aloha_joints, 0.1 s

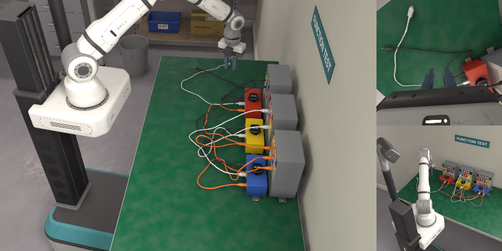R joints -38 49 81 0 50 -38, 562 386 115, 0 0 -100, 97 -25 0, 25. Torso joints 540. Base. Camera 719 -1058 1090, -17 71 -68, 97 23 0
[-0.656, 0.847, 1.421, -0.001, 0.870, -0.664, 0.23, 0.540, 0.000, 0.000, 0.000]

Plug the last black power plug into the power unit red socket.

[-0.714, 0.832, 1.485, 0.007, 0.824, -0.921, 0.23, 0.540, 0.000, 0.000, 0.000]
